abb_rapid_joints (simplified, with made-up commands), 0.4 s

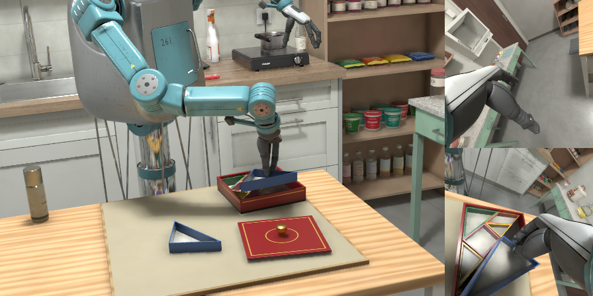R joints 44 17 -38 59 64 -84 -78, 484 -161 89, 1 -15 -99, -12 98 -15, 0, tips 15 39 124, 24 52 125, 7 53 125. L joints 61 110 -68 129 76 -46 30, 335 447 323, 0 0 -100, -100 0 0, 96, tips 15 12 123, 21 -106 124, 4 -106 125. Torso joints 541. Base. Camera 1122 -1495 641, -48 82 -31, 87 48 -6
T_ROB_R: MoveAbsJ [44.4,17.3,-38.3,58.8,64.2,-83.5,-77.9], v10, fine, tool0;
T_ROB_R: g_MoveTo 0.0;
T_ROB_R: Set_thumb [15.3,39.4,124.0];
T_ROB_R: Set_index [24.1,51.8,125.5];
T_ROB_R: Set_middle [6.8,52.8,124.7];
T_ROB_L: MoveAbsJ [61.0,109.5,-67.6,129.0,76.2,-45.7,29.6], v10, fine, tool0;
T_ROB_L: g_MoveTo 96.0;
T_ROB_L: Set_thumb [15.1,12.0,123.1];
T_ROB_L: Set_index [21.2,-105.6,124.2];
T_ROB_L: Set_middle [4.1,-106.2,125.3];
Set_torso [540.7];
Set_base [0.0,0.0,0.0];

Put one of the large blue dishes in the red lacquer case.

T_ROB_R: MoveAbsJ [44.7,15.5,-38.4,56.7,62.4,-80.6,-75.4], v40, fine, tool0;
T_ROB_R: Set_thumb [17.5,56.0,117.5];
T_ROB_R: Set_index [21.6,43.1,121.8];
T_ROB_R: Set_middle [5.5,46.4,121.1];
T_ROB_L: MoveAbsJ [61.0,109.5,-67.6,129.0,76.2,-45.6,29.5], v10, fine, tool0;
Set_base [-0.1,-0.1,0.0];
